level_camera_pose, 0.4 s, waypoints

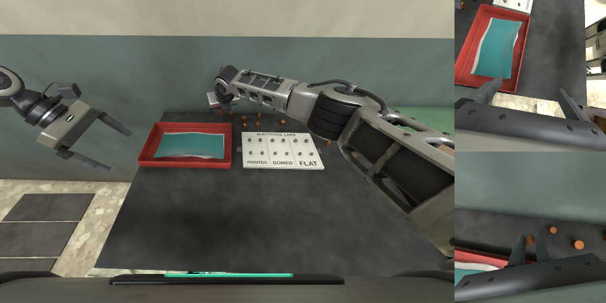R -31 396 531, -16 86 49, 95 0 32, 19. L -296 314 253, 57 82 -3, -6 0 -100, 109. Base. Head 0 52. Camera 459, 0 79 61, 100 0 0
R492599383484586549595500532019 L426578313557582497494500400109 B500500500 E500500

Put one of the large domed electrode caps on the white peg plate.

R504595375488586550597500524000 E500499
